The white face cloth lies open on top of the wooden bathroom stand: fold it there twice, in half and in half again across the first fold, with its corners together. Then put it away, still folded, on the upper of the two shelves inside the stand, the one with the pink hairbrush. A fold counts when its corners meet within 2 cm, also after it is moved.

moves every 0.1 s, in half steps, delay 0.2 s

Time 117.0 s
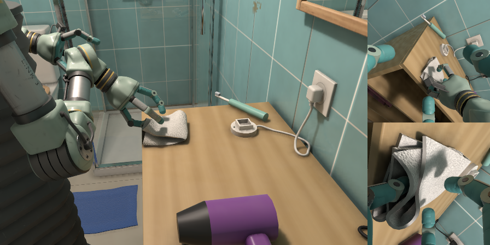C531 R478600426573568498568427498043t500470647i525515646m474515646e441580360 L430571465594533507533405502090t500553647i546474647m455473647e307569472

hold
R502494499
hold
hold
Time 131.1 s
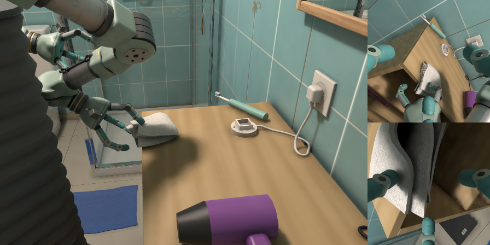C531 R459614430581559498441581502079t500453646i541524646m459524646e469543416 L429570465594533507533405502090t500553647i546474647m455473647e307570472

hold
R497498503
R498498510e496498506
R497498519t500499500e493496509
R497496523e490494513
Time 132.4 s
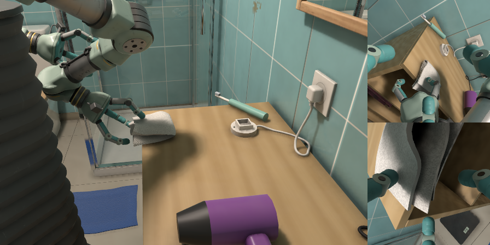C531 R459612435581559498441581502079t500452647i541524646m459524646e468538422 L429570465594533507533405502090t500553647i546474647m455473647e307569472

R526496475
R521498482
hold
hold
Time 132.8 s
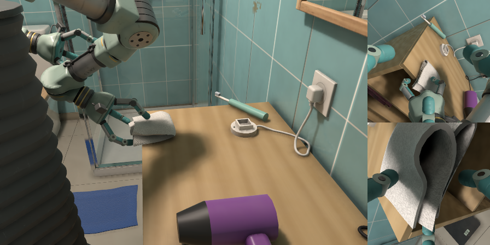C531 R464611431581559497441581502079t500452647i541524646m459524646e471536420 L430570465594533507533405502090t500553647i546474647m455473647e307570472

R500498496
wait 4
R501498497
hold
hold
hold
R500498491
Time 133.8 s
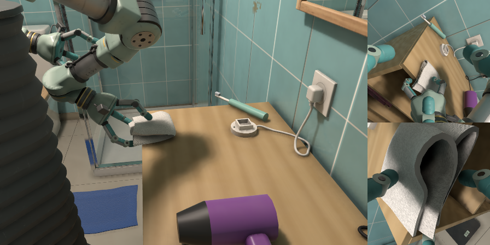C531 R465611431581559497441581502079t500452647i541524646m459524646e472536420 L429571465594533507533405502090t500553647i546474647m455473647e307570472

R502498484t500504500i497498500m504498500
R503498481t500505500i496497500
R502496484t500505500i496497500m504498500
R500494489t500505500i496498500m504498500
R499492492t500505500i496498500m504498500
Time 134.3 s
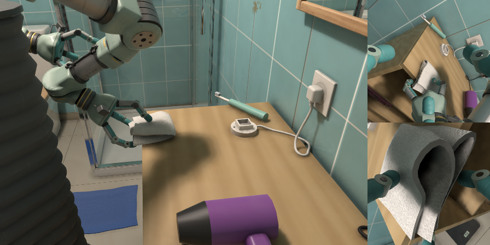C531 R465611429581559497441581502072t500456647i538522646m461522646e473535419 L429571465594533507533405502090t500553647i546474647m455473647e307570472

R498490494t500505500i496498500m504498500
R497490497t500505500i496498500m504498500
R497490497t500505500i496498500m504497500
R497490499t500505500i496498500m504497500
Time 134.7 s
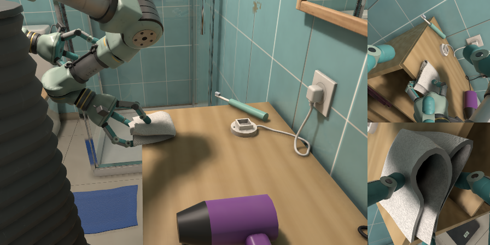C531 R465611428581559497441581502062t500462647i534520646m465520647e473534420 L429571465594533507533405502090t500553647i546474647m455473647e307570472

Rt500505500i496498500m504497500
R497490499t500505500i496498500m504497500
Rt500505500i496498500m504497500
R497490497t500505500i496498500m504497500
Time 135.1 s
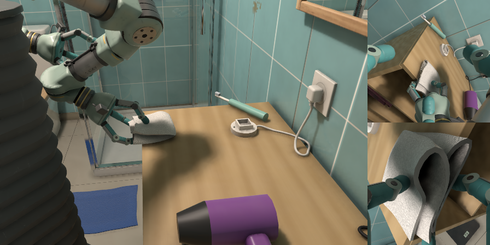C531 R465609428581559497441581502051t500468647i529517646m470517647e473533421 L429571465594533507533405502090t500553647i546474647m455473647e307570472

R498490496t500505500i496498500m504497500
R498490496t500505500i497498500m504497500
R498492496t500505500i496498500m505498500
R497492497t500505500i496498500m505497500
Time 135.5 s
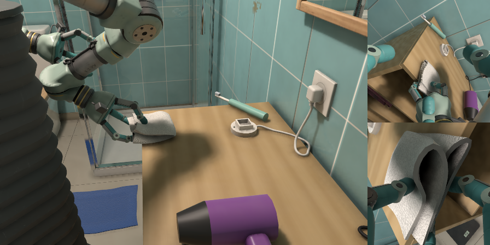C531 R464608428581559498441581502039t500475647i524515646m475514647e473532422 L429571465594533507533405502090t500553647i546474647m455473647e307570472

R497492497t500505500i496498500m505497500
R497490499t500506500i496497500m505497500
R499490498t500506499i496497500m505497499
R499490498t500507499i496497500m505497499
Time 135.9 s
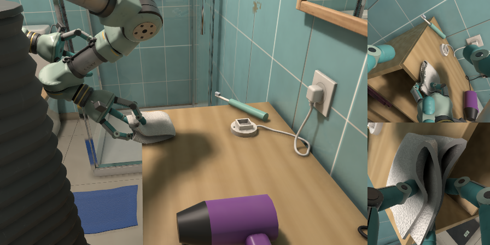C531 R464607428581559497441581502030t500479647i521513647m479512647e472531423 L430571465594533507533405502090t500553647i546474647m455473647e307570472

R498490496t500507499i495497500m505496500
R497492497t500502499
R497492497i494496499m506496499
R497492497i494495499m507495499
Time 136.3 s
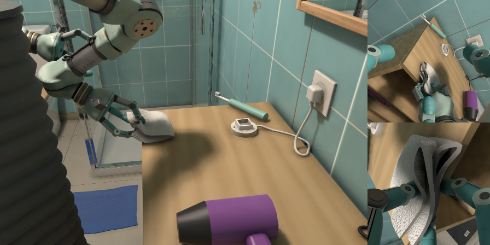C531 R464606428581559497441581502024t500483648i519512648m483511648e472530423 L429571465594533507533405502090t500553647i546474647m455473647e307570472

Ri493496499m507496499
R499494498i493496499m507496499
R499490498i492496498m508495498
R499486498i492495498m503498498
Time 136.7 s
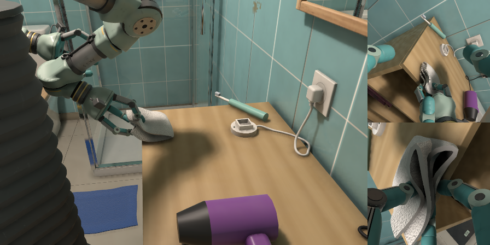C531 R464606428581559497441581502020t500480648i516509648m486509648e472529424 L429571465594533507533405502090t500553647i546474647m455473647e307570472

R497478497t500506498i492495496m507495496
R497476497t500513495i485491492m514491492
R497480497t500518492i479488487m521487487
Rt500518491i479487486m521487486
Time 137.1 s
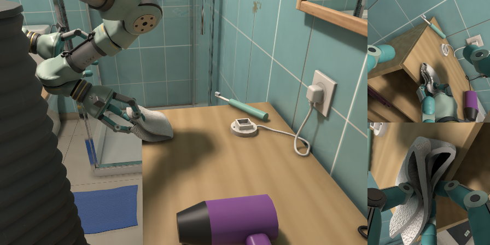C531 R464604428581559498441581502016t500481648i513507648m489508648e472527426 L430571465594533507533405502090t500553647i546474647m455473647e307570472

Rt500518491i480487486
hold
hold
hold
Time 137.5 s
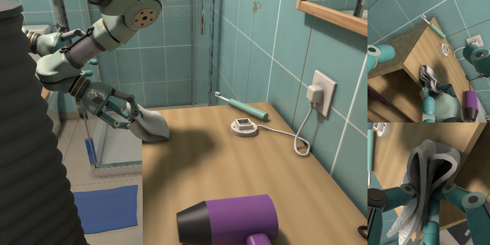C531 R463602428581559497441581502008t500483647i508507646m497507645e472526426 L429571465594533507533405502090t500553647i546474647m455473647e307570472

hold
R489490496502502504500
R478482494501504508500e501492502
R459480491501508513500e497490508
R447486488501512517500e494496507
R437504486502516519500e490514502
R435518485502520521500
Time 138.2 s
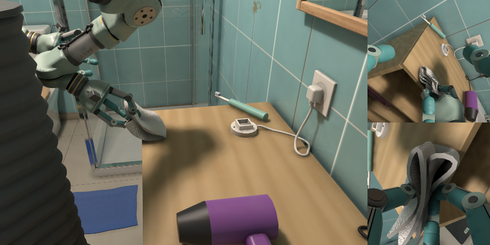C531 R459600427578563495437578504008t500483647i508507646m497508645e471524428 L430570465594533507533405502090t500553647i546474647m455473647e307569472

R440528487502518519500
R451528488502516514500
R468518492502510510500
hold
